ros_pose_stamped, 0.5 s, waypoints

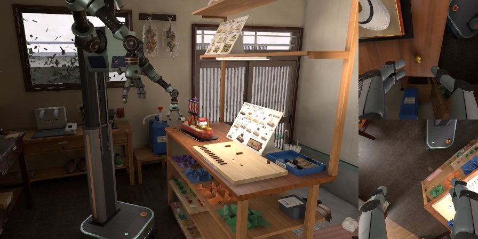R 410 -360 423, 0 0 -100, 0 100 0, 126, tips 0 -75 146, 12 74 147, -12 74 147. L 209 602 75, -4 1 -100, -77 -64 2, 52, tips 0 35 145, 12 -34 146, -12 -34 146. Base. Camera 1013 -1340 593, -35 91 -24, 93 36 -1
right_pose: {position: {x: 0.4101, y: -0.3598, z: 0.4234}, orientation: {x: 0.000, y: -1.000, z: 0.000, w: 0.001}}
right_gripper: {position: 0.1261}
right_thumb: {thumb_x: 0.0000, thumb_y: -0.0749, thumb_z: 0.1456}
right_index: {index_x: 0.0115, index_y: 0.0736, index_z: 0.1467}
right_middle: {middle_x: -0.0115, middle_y: 0.0737, middle_z: 0.1467}
left_pose: {position: {x: 0.2090, y: 0.6018, z: 0.0749}, orientation: {x: 0.905, y: -0.425, z: -0.018, w: 0.005}}
left_gripper: {position: 0.0521}
left_thumb: {thumb_x: 0.0000, thumb_y: 0.0348, thumb_z: 0.1454}
left_index: {index_x: 0.0115, index_y: -0.0343, index_z: 0.1461}
left_middle: {middle_x: -0.0115, middle_y: -0.0344, middle_z: 0.1463}
base: {forward: 0.0000, left: 0.0000, turn_left: 0.000}

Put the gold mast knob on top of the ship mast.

right_pose: {position: {x: 0.4106, y: -0.3602, z: 0.4232}, orientation: {x: 0.000, y: -1.000, z: -0.001, w: 0.001}}
left_pose: {position: {x: 0.2078, y: 0.6019, z: 0.0164}, orientation: {x: 0.923, y: -0.384, z: -0.001, w: -0.003}}
left_gripper: {position: 0.0528}
left_thumb: {thumb_x: 0.0000, thumb_y: 0.0345, thumb_z: 0.1453}
left_index: {index_x: 0.0115, index_y: -0.0348, index_z: 0.1460}
left_middle: {middle_x: -0.0115, middle_y: -0.0342, middle_z: 0.1462}
